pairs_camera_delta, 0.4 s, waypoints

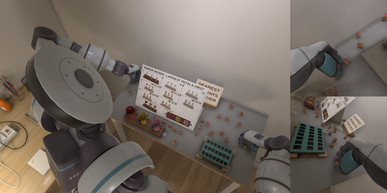R 571 281 1170, 8 56 82, -45 -72 53, 20, tips 21 38 153, 34 78 154, 9 78 154. L -70 -129 1523, 8 56 82, -49 74 -46, 13, tips 21 -40 154, 34 -75 155, 9 -74 155. Base. Camera 1200, -8 -56 -82

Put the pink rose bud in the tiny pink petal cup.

R: position x=+1 y=+6 z=+9 rotation rx=+0.0 ry=+0.1 rz=+0.0 grip=-1 thumb thumb_x=+0 thumb_y=+0 thumb_z=+0 index index_x=+0 index_y=+0 index_z=+0 | L: position x=+0 y=+0 z=+0 grip=-13 thumb thumb_x=+0 thumb_y=-7 thumb_z=+0 index index_x=+0 index_y=+9 index_z=+0 middle middle_x=+0 middle_y=+7 middle_z=+0 | base forward=+0 left=+0 turn_left=+0.0
